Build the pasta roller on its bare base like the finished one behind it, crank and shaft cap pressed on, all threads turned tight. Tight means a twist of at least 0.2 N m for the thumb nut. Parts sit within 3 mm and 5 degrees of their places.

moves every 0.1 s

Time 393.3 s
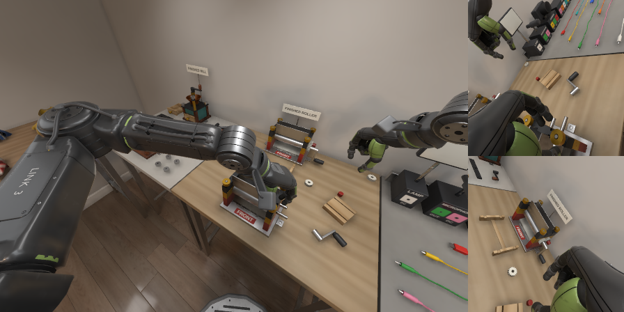C542 R583580328500600500500500600022t514521624i515572625m507543574r490540566l479539560e629543243 L525595308500600501404500472038t515480624i524427625m507427625r490459566l479461559e426544312

hold
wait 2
R498499499 L498499499
R497498499 L497499500
hold
L498499499
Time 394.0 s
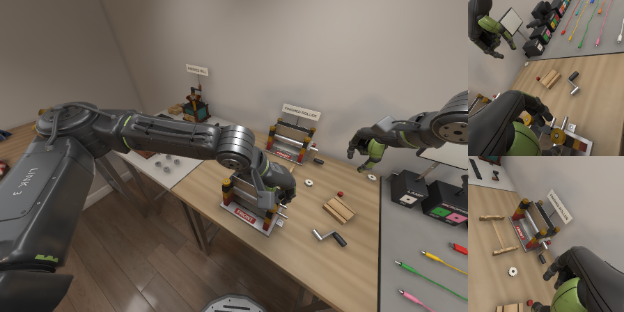C542 R583580328500600500500500600022t514521624i515572625m507543574r490540566l479539560e629543244 L525595308500600501404500472038t515480624i524427625m507427625r490459566l479461559e425544312

R499499499
hold
L499503499
L499509499
L500513498
L500513498
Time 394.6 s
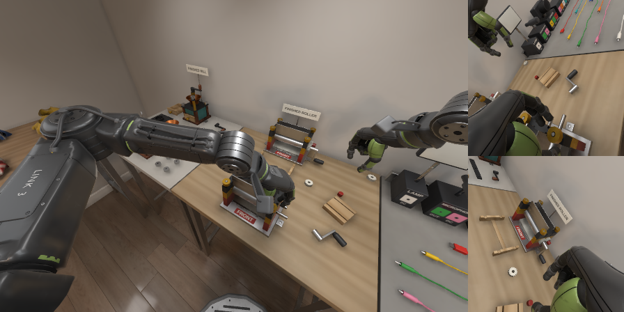C542 R583580328500600500500500600022t514521624i515572625m507543574r490540566l479539560e629543244 L525599308500600501404500472038t515480624i524427625m507427625r490459566l479461559e426546312

L500510498
L499504498
hold
hold
hold
L499499500t500496500i500505500m500504500
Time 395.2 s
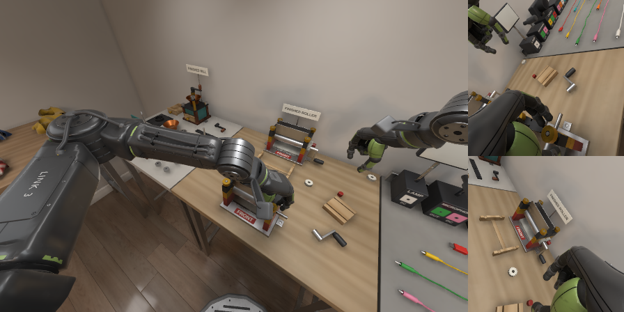C542 R583580328500600500500500600022t514521624i515572625m507543574r490540566l479539560e629543244 L525602308500600501404500472038t515480624i524427625m507427625r490459566l479461559e426548312

hold
L499499500i500505500
Lt500497500i500505500m500504500
Lt500497500i500505500m500504500
Li500505500
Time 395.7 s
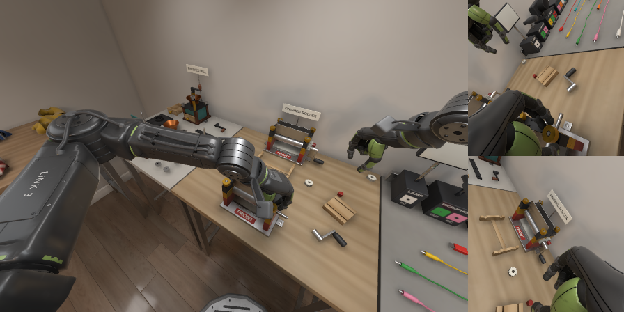C542 R583580328500600500500500600022t514521624i515572625m507543574r490540566l479539560e629543244 L525602308500600501404500472026t515475624i524435625m507433625r490459566l479461559e426548312

Lt500497500i500505500m500504500
Lt500497500i500505500m500504500
Lt500497501i499500500m500504501
L499499499500501499500t500501500m500504500
L499499499500507499500t501486496i498509497m499505497r500500499l500500499
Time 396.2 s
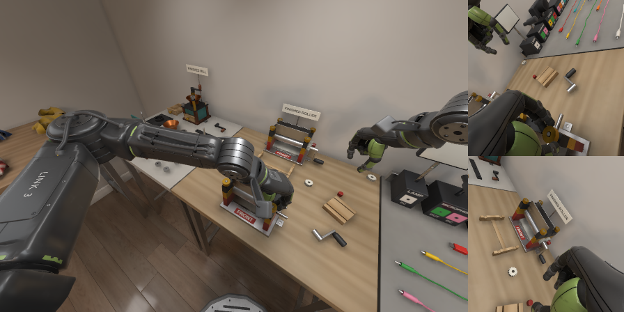C542 R583580328500600500500500600022t514521624i515572625m507543574r490540566l479539560e629543244 L525602308501600501403501474021t515473625i524437626m507437626r490459566l479461559e425548312

L498500499500513500500t502472489i498517494m499511494r500500497l501500497e498500500
L499499499500515500500t502471489m499512494
L499499499500516500500t502471489i497517494r500500497l501499497
L499499499500516500500t501468486i496518493m499514494r500500497l501499498
L499499499500516500500t500465484i496521492m500515493l500500498
